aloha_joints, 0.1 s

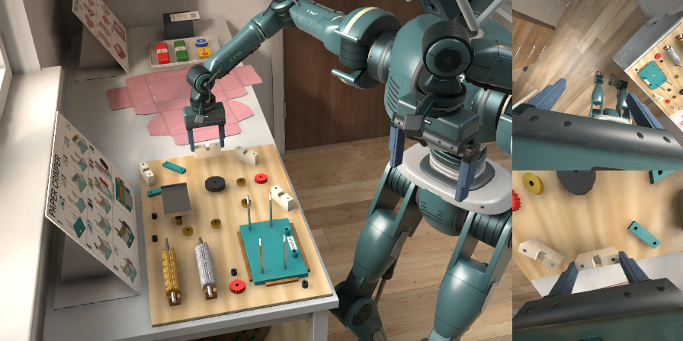R joints 92 105 -120 93 -93 62 -72, 240 -609 67, 0 -1 -100, 87 -49 0, 73. L joints 138 44 -107 96 -54 104 -129, 405 217 478, 0 0 -100, 0 -100 0, 110. Torso joints 414. Base. Camera 1103 657 1065, -51 -63 -58, -75 66 -4
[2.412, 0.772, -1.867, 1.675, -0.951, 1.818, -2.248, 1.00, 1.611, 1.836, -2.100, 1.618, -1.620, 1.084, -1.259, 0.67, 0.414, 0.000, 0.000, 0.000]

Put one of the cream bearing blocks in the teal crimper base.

[2.413, 0.771, -1.867, 1.672, -0.950, 1.820, -2.250, 1.00, 1.635, 1.859, -2.038, 1.797, -1.703, 1.191, -1.088, 0.56, 0.413, 0.000, 0.000, 0.000]
